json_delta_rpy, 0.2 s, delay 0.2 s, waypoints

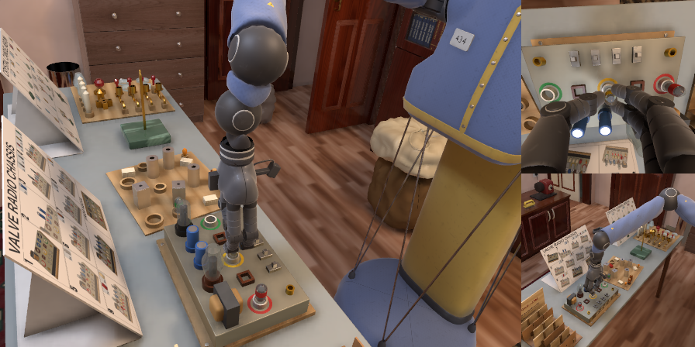R 828 87 107, 1 5 -100, 12 99 5, 7, tips 0 -15 176, 15 14 178, -15 15 178. Base. Camera 1089 616 651, -42 -72 -55, -89 46 8

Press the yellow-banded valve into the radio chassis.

{"arm": {"position": {"x": -0.4, "y": -0.6, "z": -4.2}, "rotation": {"roll": -0.1, "pitch": 0.0, "yaw": 0.0}, "grip": 0.00, "thumb": {"thumb_x": 0.0, "thumb_y": 10.9, "thumb_z": -4.5}, "index": {"index_x": 0.0, "index_y": -9.1, "index_z": -4.1}, "middle": {"middle_x": 0.0, "middle_y": -10.0, "middle_z": -3.9}}}
